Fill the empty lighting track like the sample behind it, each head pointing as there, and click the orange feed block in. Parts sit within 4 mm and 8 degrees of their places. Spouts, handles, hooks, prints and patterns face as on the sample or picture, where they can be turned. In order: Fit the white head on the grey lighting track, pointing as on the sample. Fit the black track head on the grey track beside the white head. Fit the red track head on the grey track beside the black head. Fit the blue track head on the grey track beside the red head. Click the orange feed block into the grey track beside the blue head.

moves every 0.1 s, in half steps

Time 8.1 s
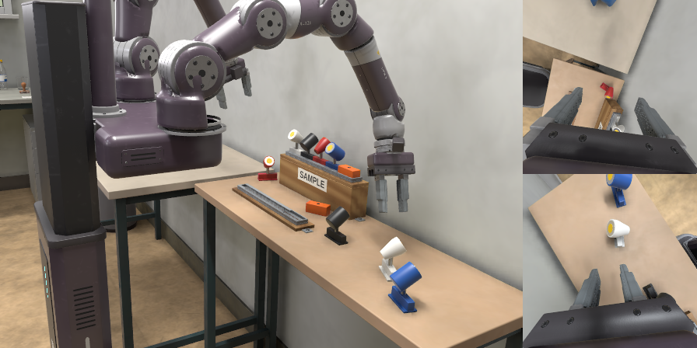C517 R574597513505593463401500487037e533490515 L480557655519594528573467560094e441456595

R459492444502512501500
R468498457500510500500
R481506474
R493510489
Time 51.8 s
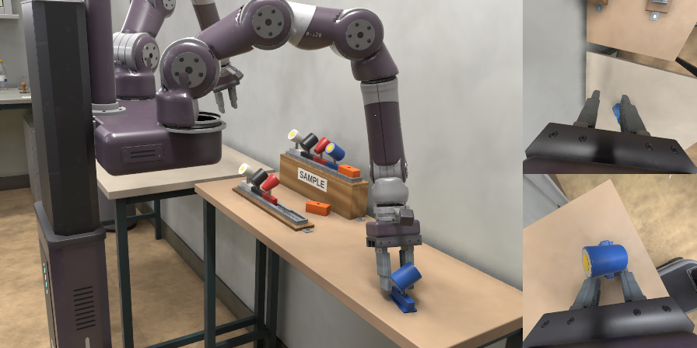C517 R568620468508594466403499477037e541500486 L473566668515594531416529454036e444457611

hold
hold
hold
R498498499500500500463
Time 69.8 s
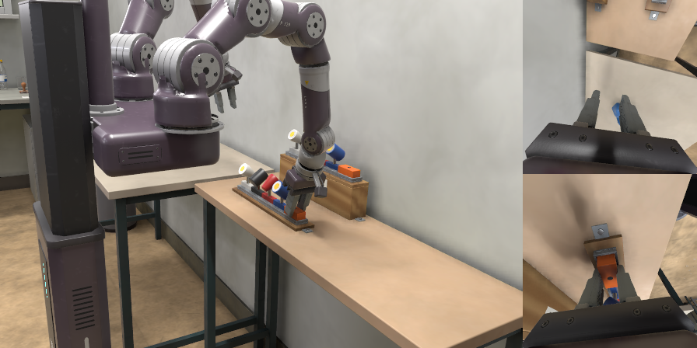C517 R523617560481593532413500450027e521496528 L472565668515594531416529454036e444458611

hold
R504502500500500500500
hold
hold
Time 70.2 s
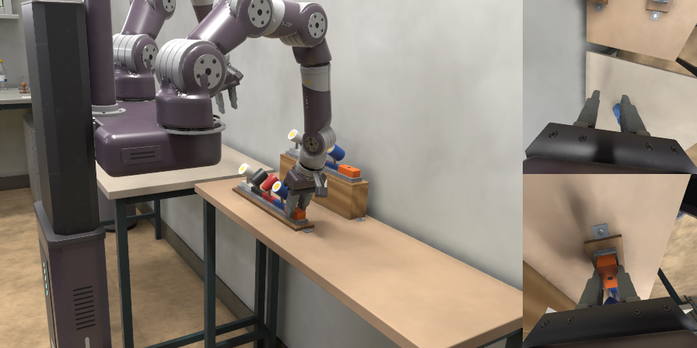C517 R523617560480593532413499450026e521496528 L473566668515594531416528454036e444458611

L498496496
hold
R504502500501500498525
hold
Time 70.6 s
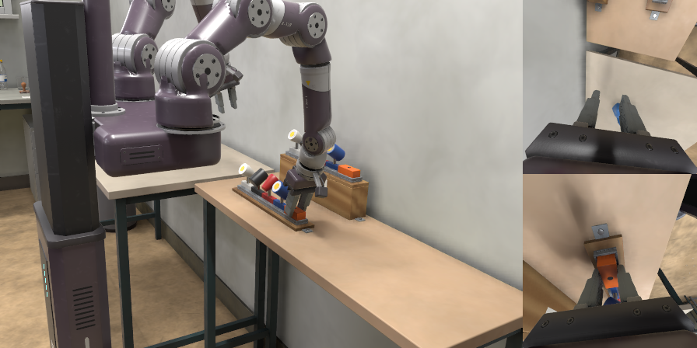C517 R523617560481593532413499450044e521496528 L473566668515594531416529454036e444458611

hold
R499498497
hold
hold
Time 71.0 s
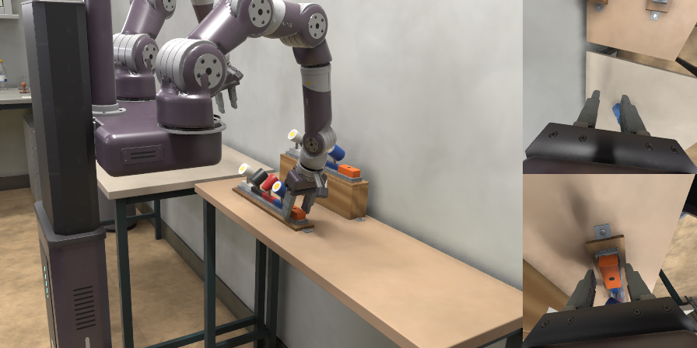C517 R523617560481593532413500450051e521496528 L473566668515594531416529454036e444458611

hold
hold
hold
R500496496
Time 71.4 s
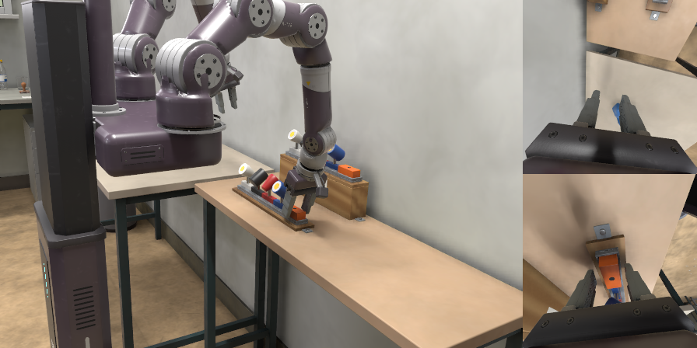C517 R523617560481593532413500450051e521496528 L473566668515594531416529454036e444458611

R503478488
R506456478
R512426470499500502500
R513408463
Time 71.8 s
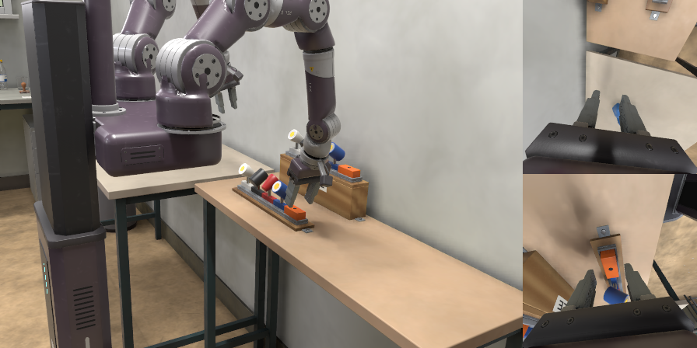C517 R525606556481593532413499450051e521488524 L473566668515594531416528454036e444458611

R508416472
R503440483
R500470493
R499490497
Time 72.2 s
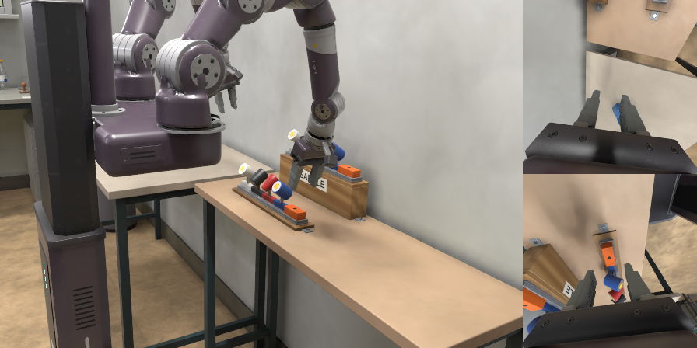C517 R526596553481593532413499450051e519477519 L473566668515594531416529454036e444458611

hold
hold
hold
hold
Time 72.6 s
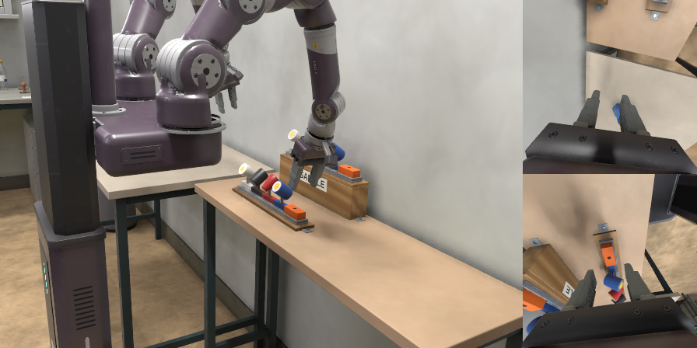C517 R526596553480593532413499450051e519477519 L473566668515594531416529454036e444458611

hold
hold
hold
hold
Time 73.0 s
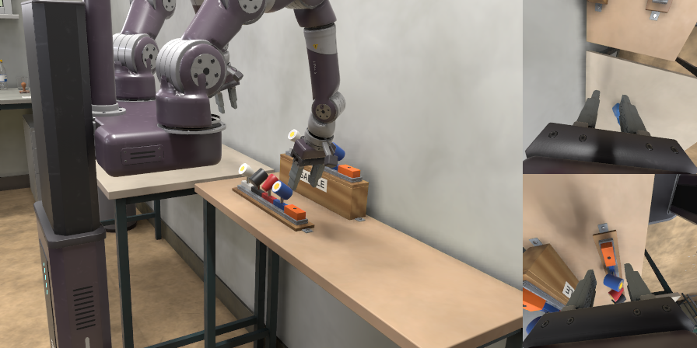C517 R526596553480593532413499450051e519477519 L473566668515594531416529454036e444458611

done
